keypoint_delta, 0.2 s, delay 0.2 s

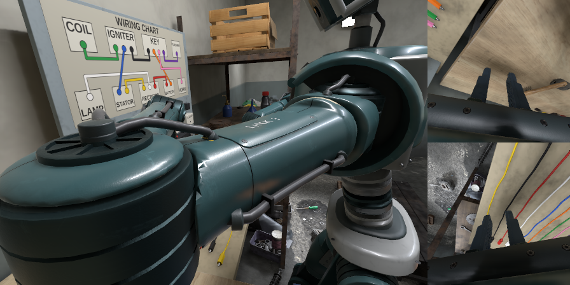R 134 389 850, 2 94 33, -96 11 -26, 24. L -158 266 354, -30 93 -20, 21 -14 -97, 28. Base. Camera 471, -2 32 95, 100 6 0

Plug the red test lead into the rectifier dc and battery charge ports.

R485498580515489516512487539 L535575568499493484474488476 B500500500
